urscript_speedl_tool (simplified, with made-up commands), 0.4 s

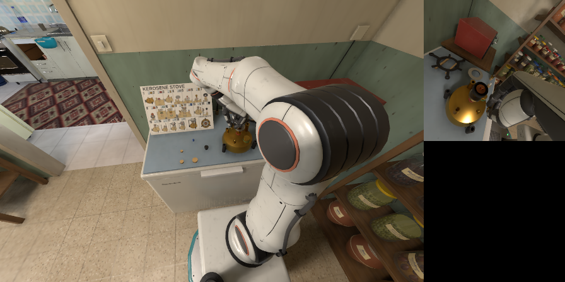R 106 478 513, -1 100 1, 100 1 -2, 1, tips 21 54 176, 34 75 178, 9 79 178, -14 61 79, -31 59 73. Base. Head -8 50. Camera 708, 0 77 64, 100 0 0

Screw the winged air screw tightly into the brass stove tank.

speedl(in_tool([0.004, 0.045, 0.085, 0.01, 0.00, 0.69]), a=5)
rq_move(255)
set_thumb([0.000, 0.000, 0.000])
set_index([0.000, 0.000, 0.000])
set_middle([0.000, 0.000, 0.000])
set_ring([0.000, 0.000, 0.000])
set_little([0.000, 0.000, 0.000])
set_base([0.000, 0.000, 0.000])
set_head([0.00, 0.00])
